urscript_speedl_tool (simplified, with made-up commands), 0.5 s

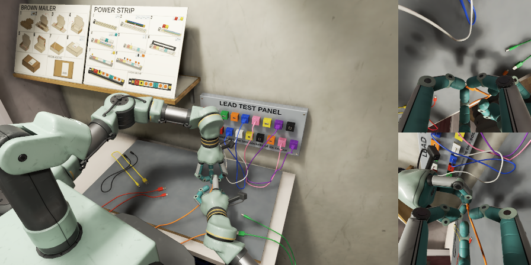R 6 671 669, -6 17 98, -16 97 -18, 19, tips 0 -18 132, 15 9 132, -15 9 132. L 7 689 715, 0 100 -9, 88 -4 -48, 7, tips 0 13 132, 8 -4 130, -11 -7 132. Base. Camera 799, -3 56 83, 100 6 0

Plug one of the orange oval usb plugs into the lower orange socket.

right: speedl(in_tool([0.007, 0.009, 0.041, 0.00, 0.00, 0.00]), a=5)
right: rq_move(221)
right: set_thumb([0.000, 0.000, 0.000])
right: set_index([0.000, 0.000, 0.000])
right: set_middle([0.000, 0.000, 0.000])
left: speedl(in_tool([0.000, 0.000, 0.000, 0.00, 0.00, 0.00]), a=5)
left: rq_move(255)
left: set_thumb([0.000, 0.000, 0.000])
left: set_index([0.000, 0.000, 0.000])
left: set_middle([0.000, 0.000, 0.000])
set_base([0.000, 0.000, 0.000])
